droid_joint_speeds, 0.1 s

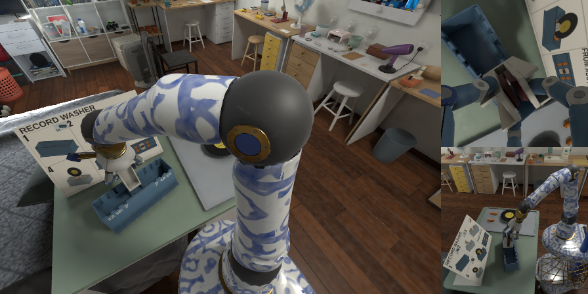R joints 34 7 68 117 -19 38 89, 460 214 221, 39 13 -91, 69 -69 20, 44, tips 0 -31 146, 23 14 145, -28 16 146. Torso joints 532. Base. Camera 9 113 704, 58 -32 -75, -49 -87 0

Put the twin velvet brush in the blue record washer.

[0.05, -0.02, 0.01, 0.07, 0.04, -0.08, -0.09, 0.79, 0.000, 0.000, 0.000, 0.000, 0.000, 0.000, 0.000, 0.000, 0.000, 0.000, 0.000, 0.000, 0.00]
